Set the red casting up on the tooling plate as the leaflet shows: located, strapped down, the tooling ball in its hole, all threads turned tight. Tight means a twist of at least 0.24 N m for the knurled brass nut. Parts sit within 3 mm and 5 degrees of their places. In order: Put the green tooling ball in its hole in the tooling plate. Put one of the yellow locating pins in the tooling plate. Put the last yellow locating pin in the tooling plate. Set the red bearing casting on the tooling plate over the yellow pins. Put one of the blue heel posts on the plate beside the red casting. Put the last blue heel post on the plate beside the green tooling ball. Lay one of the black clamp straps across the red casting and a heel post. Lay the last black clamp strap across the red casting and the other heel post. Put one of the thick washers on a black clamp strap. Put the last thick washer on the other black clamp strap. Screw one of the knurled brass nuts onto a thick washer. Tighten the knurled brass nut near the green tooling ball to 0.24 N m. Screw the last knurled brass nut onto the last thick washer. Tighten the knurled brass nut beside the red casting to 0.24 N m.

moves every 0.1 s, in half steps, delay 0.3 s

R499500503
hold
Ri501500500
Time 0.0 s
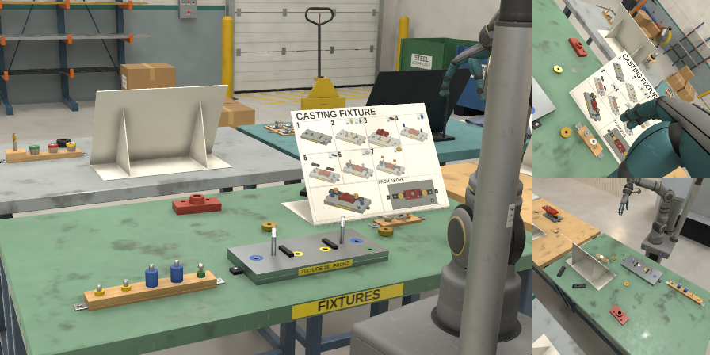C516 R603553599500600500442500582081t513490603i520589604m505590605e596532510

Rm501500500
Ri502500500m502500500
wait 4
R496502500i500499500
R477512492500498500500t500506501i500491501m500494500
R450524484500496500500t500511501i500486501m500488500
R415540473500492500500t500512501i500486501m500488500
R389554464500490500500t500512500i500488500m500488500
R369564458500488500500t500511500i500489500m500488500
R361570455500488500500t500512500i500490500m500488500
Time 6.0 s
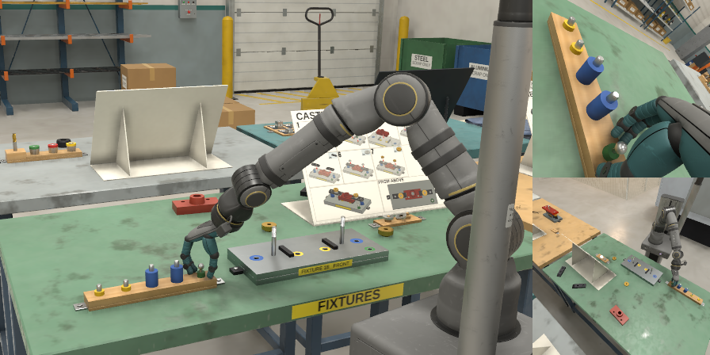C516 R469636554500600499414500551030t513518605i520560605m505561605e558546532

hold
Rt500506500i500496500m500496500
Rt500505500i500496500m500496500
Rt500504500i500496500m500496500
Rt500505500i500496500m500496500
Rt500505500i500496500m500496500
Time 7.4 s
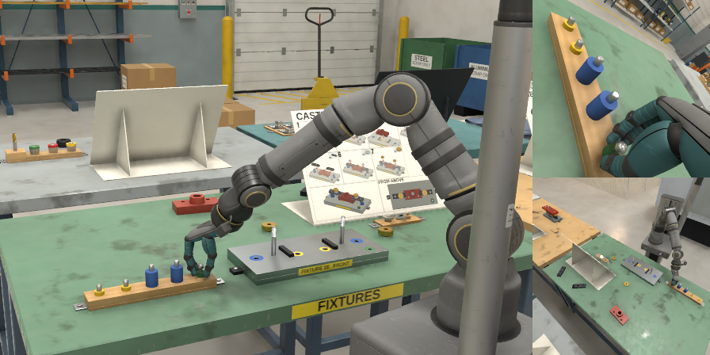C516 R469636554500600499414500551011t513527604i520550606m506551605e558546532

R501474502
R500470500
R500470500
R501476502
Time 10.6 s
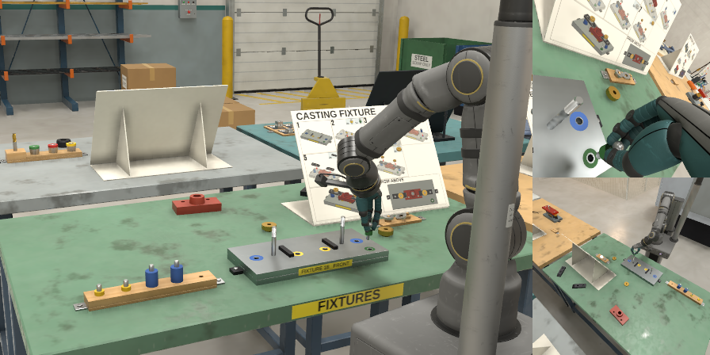C516 R557625590505600504554493584003t513533603i520549604m506550604e585533518

R501500502
hold
hold
R501508502
R501514502
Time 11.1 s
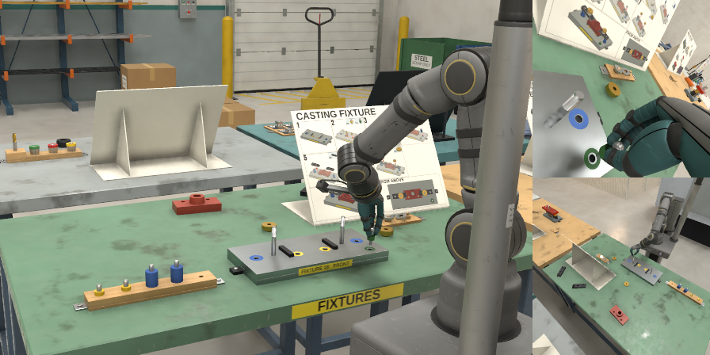C516 R558627591506600505555493583003t513533603i520549604m506550604e584533520

R501516502
R501514502
R501512502
R501512502
hold
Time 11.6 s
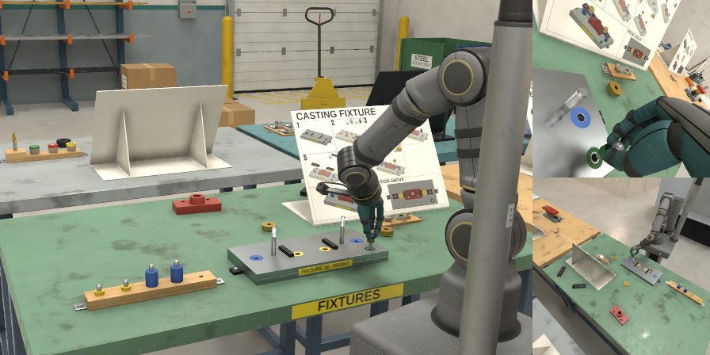C516 R558629591506600505555493583003t513533603i520549604m506550604e583534521

Rm500498499
R501502502
hold
hold
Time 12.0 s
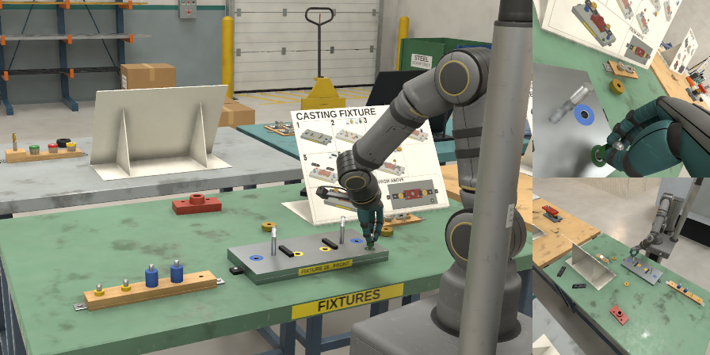C516 R558631591506600505555493583003t513533603i520549604m506550604e582534522

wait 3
R500500500
hold
hold
R501508502t500502500i500499500m500499500
R501514502t500499500i500500501m500500501
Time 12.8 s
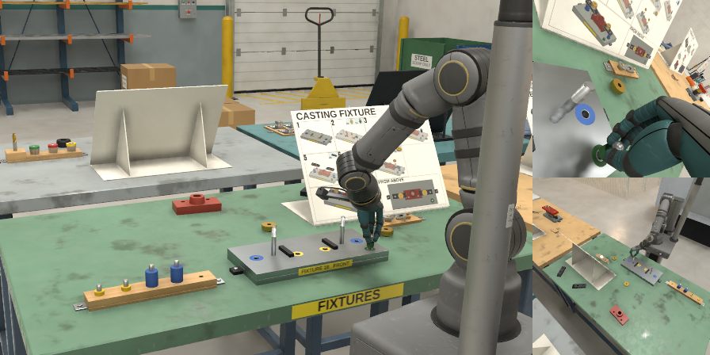C516 R558631591506600505555493583003t513533603i520549604m506549604e582534522

Ri500501500m500501500
Rt500498500i500502500m500502500
Rt500498500i500503500m500503500
Rt500497500i500504500m500504500
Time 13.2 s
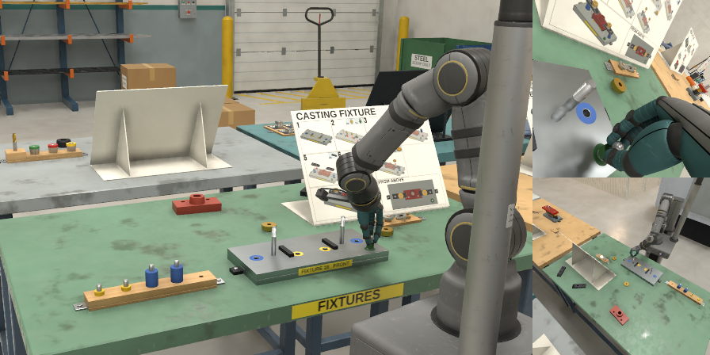C516 R558632591506600505555493583004t513533604i520549605m506550605e581534523

Rt500488500i500508500m500511500
Rt500486500m500509500
Rt500490501m500505501
Rt499496501
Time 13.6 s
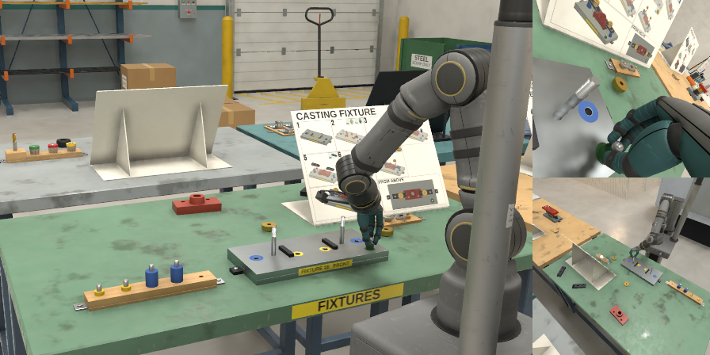C516 R558633591506600505555493583009t513531604i520552605m506552604e581534523

R500486500i500501501
R501460502
R490440487500494500500t500501500
R471436462498480501500
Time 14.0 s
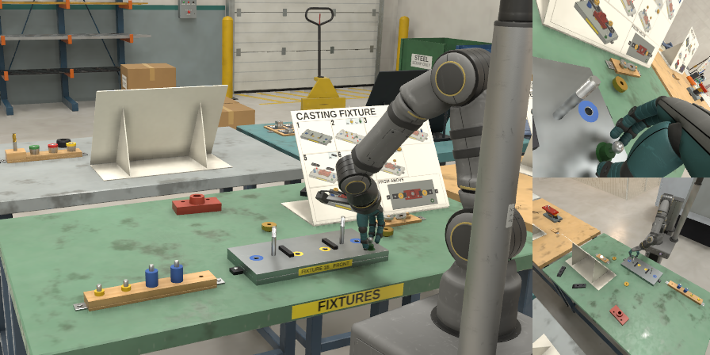C516 R558633591506600505555493583028t513518604i520558605m506560605e581534523

R447444431498464501500
R429458409498450501500
R419468395498442501500
R415474391496438502500
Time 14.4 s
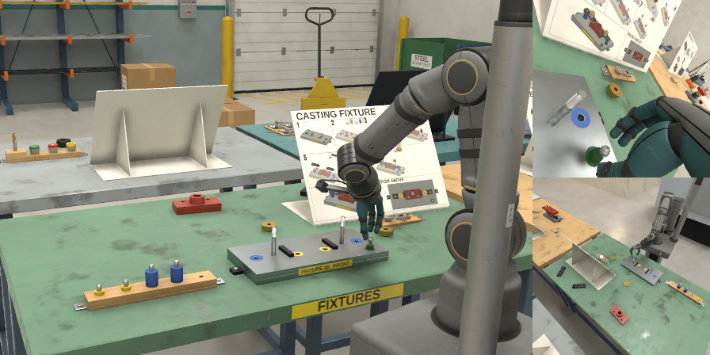C516 R557626589506600505553493585028t513519605i520559606m506560605e585533518

R413476387496436502500
R413476387494436502500
R412476385494436502500
R410476386494438502500
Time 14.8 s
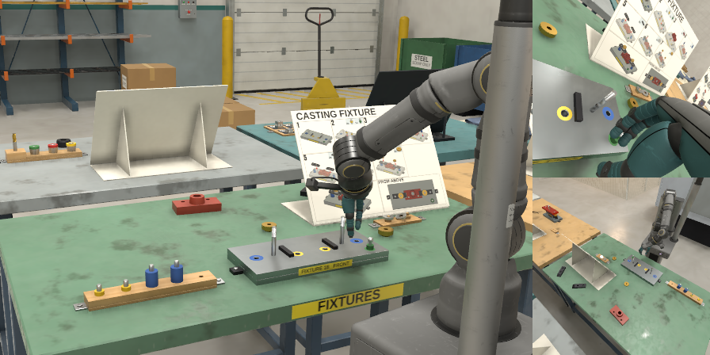C516 R544619573504600506525493597028t513519605i520559606m506560605e593532508

R410476386496438500500
R410474386496436500500
R410474386496436500500
R410476386496436500500
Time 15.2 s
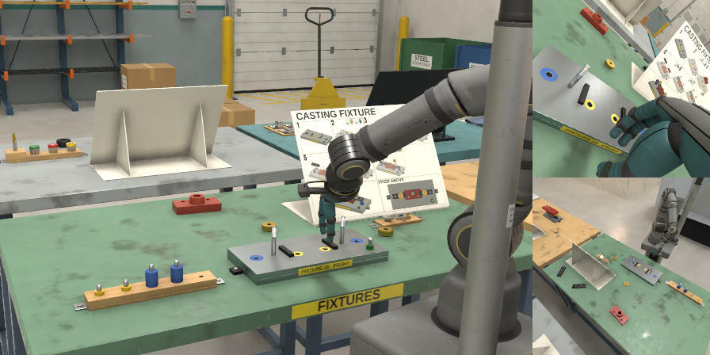C516 R530615554501600505489495599028t513519605i520559606m506560605e600533503

R410476386496436500500
R409476387496436500500
R412476390494438501500
R414476395496440500500
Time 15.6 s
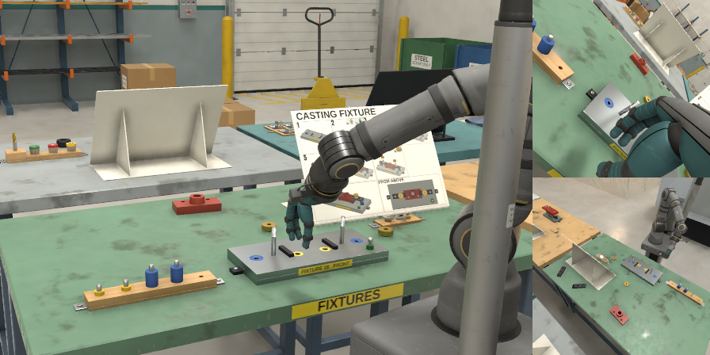C516 R515611536500600504456497589028t513519605i520559606m506560605e600533504

R426480408496448500500
R442484429496458500500
R460488452496472502500
hold
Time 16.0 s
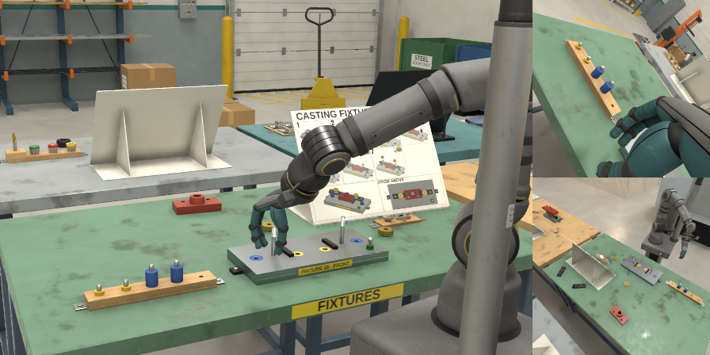C516 R501607517500600502427499569028t513519605i520559606m506560605e595532506

hold
hold
hold
hold
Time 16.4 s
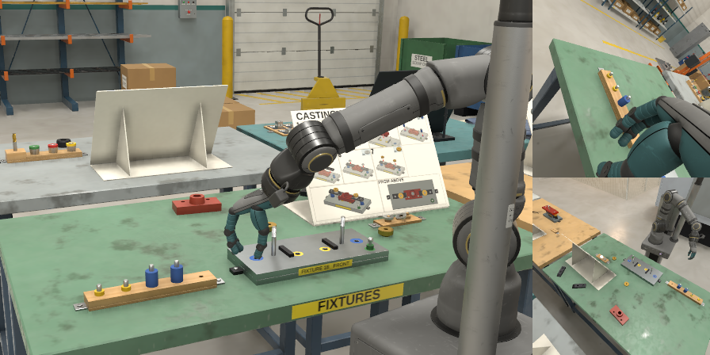C516 R493605507500600500416500554028t513519605i520559606m506560605e590532507

hold
R501500502
R501510502e498510501
R501524502e498524501
R501544502e497540499
R501558502e496550500
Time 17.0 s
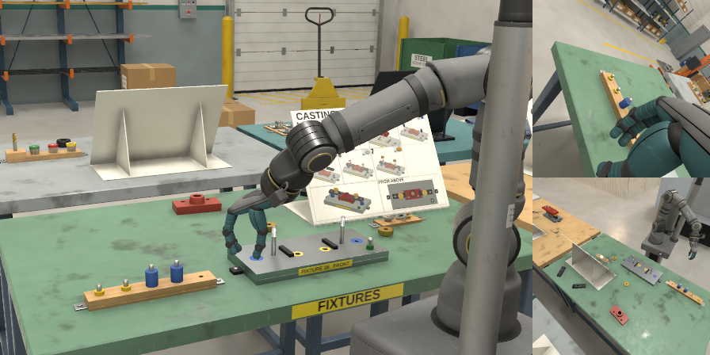C516 R493605507499600500415499553028t513519605i520559606m506560605e590532507

R501562502e496554500
R501558502e498554501
R501554502e498554501
R501552502e500554500
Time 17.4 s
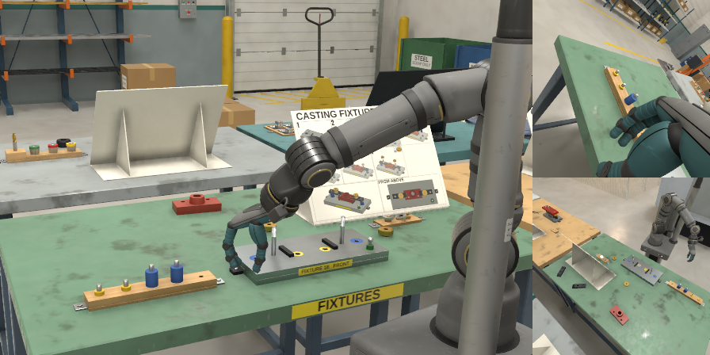C516 R493613507499600500415500553028t513519605i520559606m506560605e590537507

R499548503e500554500
R500536504e504552498
R501520502
hold
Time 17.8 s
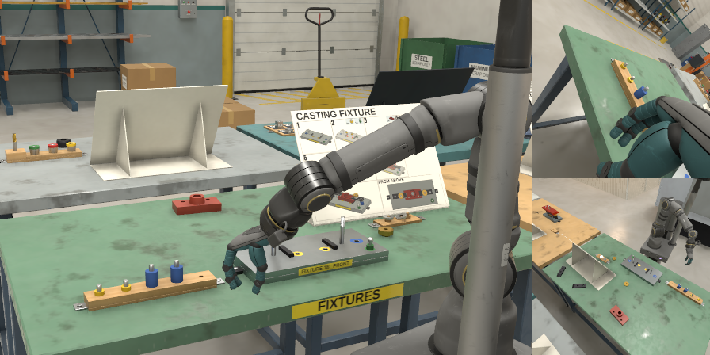C516 R493622507499600500415500553028t513519605i520559606m506560605e589546507

R501502502
hold
hold
hold
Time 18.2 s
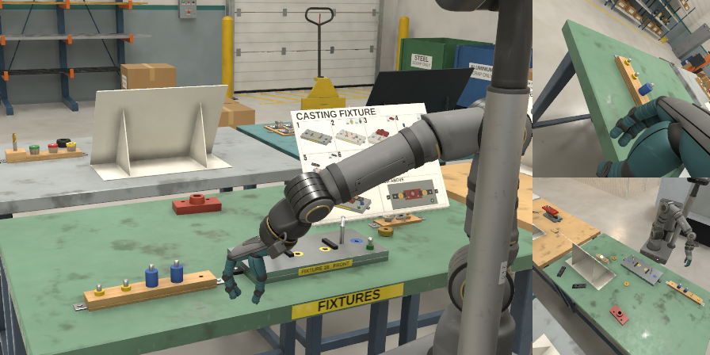C516 R493625507499600500415499553028t513519605i520559606m506560605e590552507

hold
B503503498
B510510495
B520520490
B529529485
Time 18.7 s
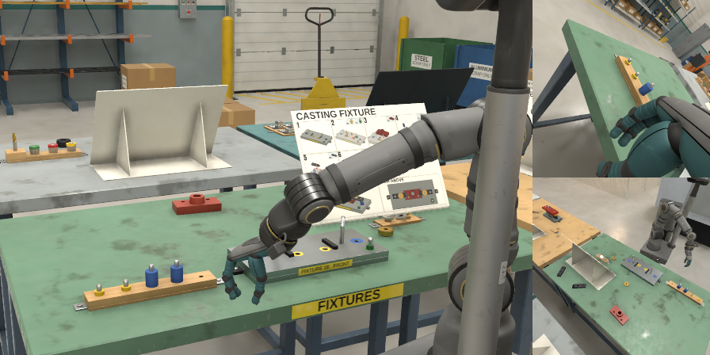C516 R493626507499600500415500553028t513519605i520559606m506560605e590552507

B536537481
B541542478
B544545476
B546546476
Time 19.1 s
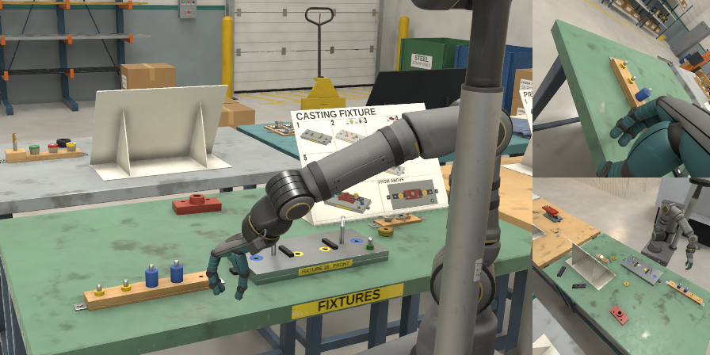C516 R483626512499600500417499556028t513519605i520559606m506560605e580552509

B545545477
B542541478
B536536480
B529529484
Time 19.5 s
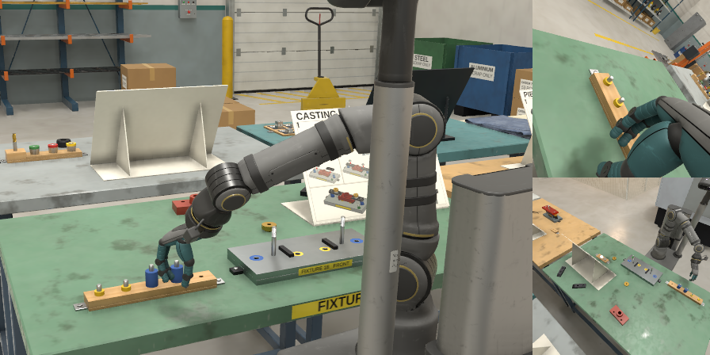C516 R459626524499600500421500561028t513519605i520559606m506560605e555552515

B520521489
B510511495
R504496500500500500500
hold
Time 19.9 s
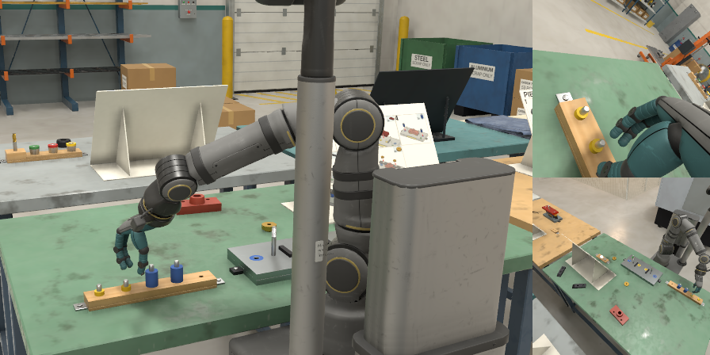C516 R438626536500600500424500565028t513519605i520559606m506560605e535552522

hold
hold
R500514500t500502500i500499500
R501528497t500501500m500499500
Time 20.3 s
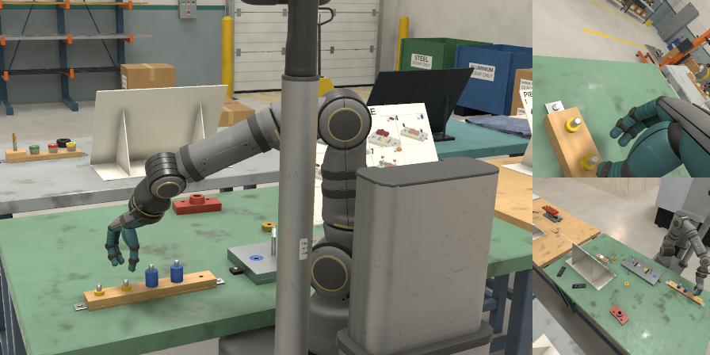C516 R436625538499600500425500566028t513519605i520559606m506560605e532552523

R501544497t500501500
R502550499
R502540499
hold
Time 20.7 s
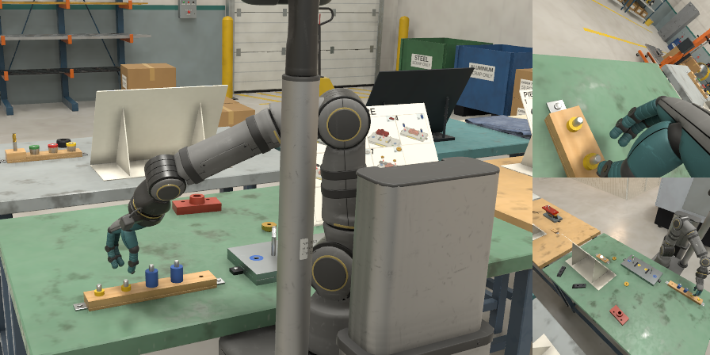C516 R436627538500600500425500566026t513520605i520559606m506559605e531552523

R501508502
hold
hold
hold
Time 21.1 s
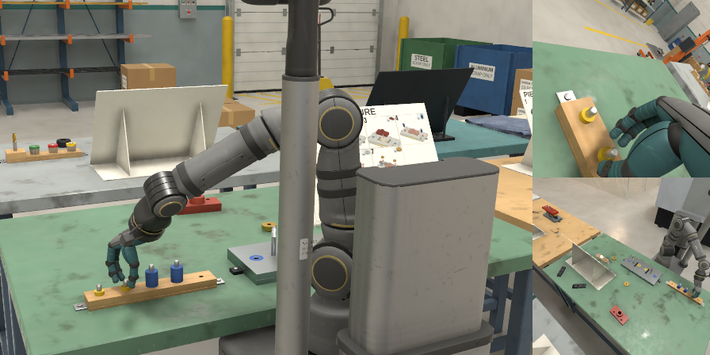C516 R436634537500600500425500566026t513520605i520558606m506559605e528553524

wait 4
Rt500505500i500494500m500495500
hold
Rt500505500i500493500m500495500
Rt500505500i500493500m500495500
Rt500505500i500493500m500495500
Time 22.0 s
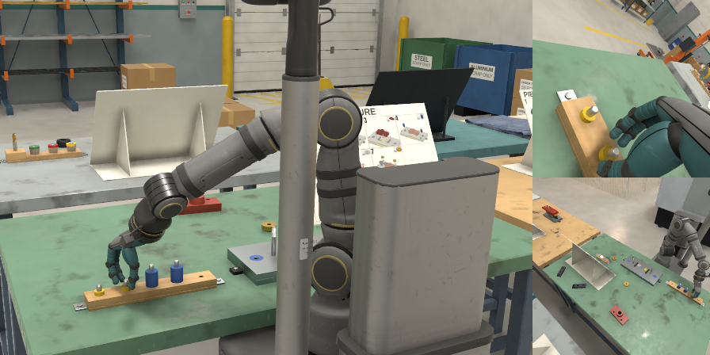C516 R436634537500600500425500566024t513521605i520557606m506558605e528553524

Rt500505500i500493499m500495500
Rt500505500i500493499m500495500
Rt500505500m500495500
Rt500502499i499499499m500499499
